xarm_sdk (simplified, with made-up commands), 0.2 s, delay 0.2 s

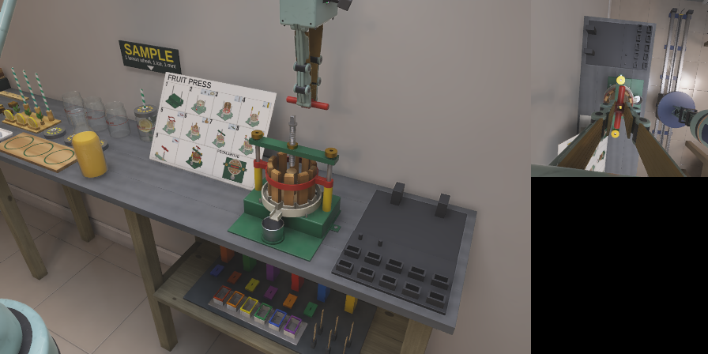R 767 -233 366, 1 -1 -100, -100 3 -1, 22. Camera -55 -586 737, 72 41 -56, 48 -88 -2
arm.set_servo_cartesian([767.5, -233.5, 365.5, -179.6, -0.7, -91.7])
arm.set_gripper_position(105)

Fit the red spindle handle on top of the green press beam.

arm.set_servo_cartesian([770.7, -196.7, 350.3, -180.0, 0.3, -89.9])
arm.set_gripper_position(78)
